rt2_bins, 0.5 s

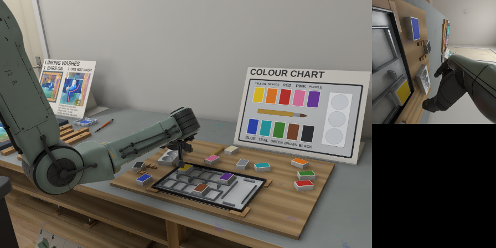R 599 -172 890, 77 -16 -61, 22 98 2, 52, tips 19 8 149, 19 105 150, 8 52 89, -13 48 79. Camera -428 -471 1348, 91 23 -33, 21 -97 -8

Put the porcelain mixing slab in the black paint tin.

0 154 147 116 128 127 143 136 128 128 128 128 128 128 128 128 128 128 128 128
